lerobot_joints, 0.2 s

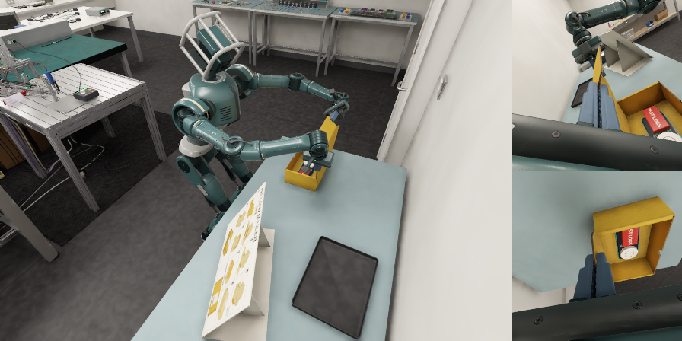R joints 89 23 -69 47 -82 94 -64, 619 -152 180, -1 42 -91, -100 0 1, 2. L joints 81 39 -83 60 -6 69 44, 589 116 256, 1 -100 1, -72 -1 -70, 2. Torso joints 324. Base. Camera 788 -1042 926, -35 67 -66, 89 45 -1
{"right_j1.pos": 88.9, "right_j2.pos": 22.8, "right_j3.pos": -69.1, "right_j4.pos": 46.9, "right_j5.pos": -81.7, "right_j6.pos": 94.4, "right_j7.pos": -64.1, "right_grip.pos": 2, "left_j1.pos": 81.5, "left_j2.pos": 39.5, "left_j3.pos": -82.6, "left_j4.pos": 60.3, "left_j5.pos": -5.5, "left_j6.pos": 69.0, "left_j7.pos": 43.9, "left_grip.pos": 2, "t1.pos": 324.2, "forward.pos": 0.0, "left.pos": 0.0, "turn_left.pos": 0.0}

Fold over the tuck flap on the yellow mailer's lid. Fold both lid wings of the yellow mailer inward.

{"right_j1.pos": 89.1, "right_j2.pos": 22.4, "right_j3.pos": -69.1, "right_j4.pos": 46.2, "right_j5.pos": -81.5, "right_j6.pos": 94.9, "right_j7.pos": -64.2, "right_grip.pos": 0, "left_j1.pos": 79.0, "left_j2.pos": 40.8, "left_j3.pos": -80.6, "left_j4.pos": 62.8, "left_j5.pos": -7.1, "left_j6.pos": 67.9, "left_j7.pos": 22.7, "left_grip.pos": 0, "t1.pos": 322.4, "forward.pos": 0.0, "left.pos": 0.0, "turn_left.pos": 0.0}
